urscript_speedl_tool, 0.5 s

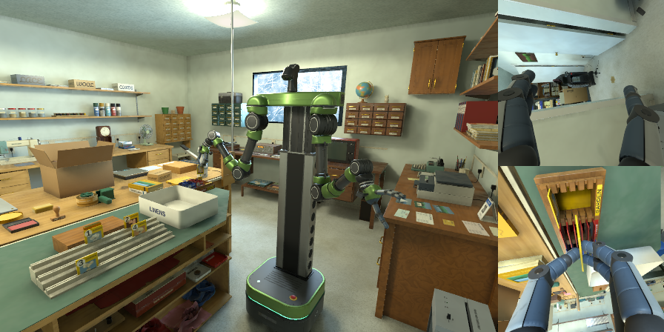R -346 409 1855, -15 90 -40, 84 -11 -54, 0, tips 0 -8 145, 12 7 146, -12 7 146. L 572 390 964, 30 31 -90, -10 95 29, 126, tips 0 75 145, 12 -74 147, -12 -74 147. Base. Camera 587, 0 22 98, 100 -1 0

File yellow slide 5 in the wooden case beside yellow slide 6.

speedl(in_tool([0.055, -0.025, 0.061, 0.00, 0.00, 0.00]), a=5) # right
rq_move(255) # right
set_thumb([0.000, 0.000, 0.000]) # right
set_index([0.000, 0.000, 0.000]) # right
set_middle([0.000, 0.000, 0.000]) # right
speedl(in_tool([0.000, 0.000, -0.001, 0.00, 0.00, 0.00]), a=5) # left
rq_move(0) # left
set_thumb([0.000, 0.000, 0.000]) # left
set_index([0.000, 0.000, 0.000]) # left
set_middle([0.000, 0.000, 0.000]) # left
set_base([0.000, 0.000, 0.000])
